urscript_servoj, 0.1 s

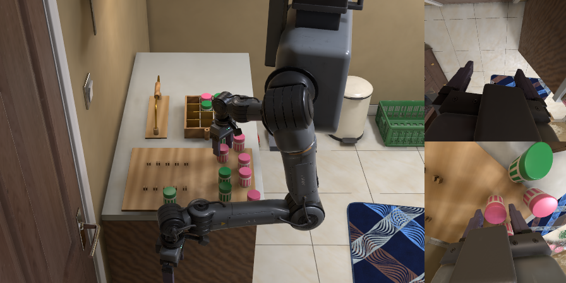R joints -22 -4 8 108 13 -86 10, 293 -297 921, 0 0 -100, -53 -85 0, 59. L joints -17 -5 17 113 7 -95 -24, 310 344 972, 0 0 -100, 0 -100 0, 94. Torso joints 670. Base. Camera -6 1328 2253, 16 -77 -62, -98 -21 1
servoj([-0.3782, -0.0738, 0.1390, 1.8845, 0.2274, -1.4977, 0.1696]) # right
rq_move(95) # right
servoj([-0.3034, -0.0827, 0.2920, 1.9715, 0.1203, -1.6582, -0.4229]) # left
rq_move(0) # left
set_torso([0.670])
set_base([0.000, 0.000, 0.0000])

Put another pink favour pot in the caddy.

rq_move(138) # right
set_base([0.000, 0.000, 0.0003])
